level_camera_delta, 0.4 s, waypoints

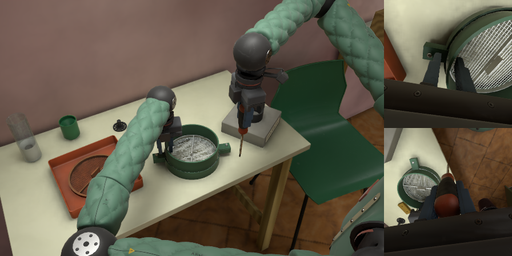R 137 654 735, 0 100 0, 30 0 -95, 28. L -95 876 833, 0 100 0, 99 0 17, 24. Camera 940, 0 68 73, 100 1 0

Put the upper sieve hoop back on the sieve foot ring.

R460501514500502500472 L492459498505527487531
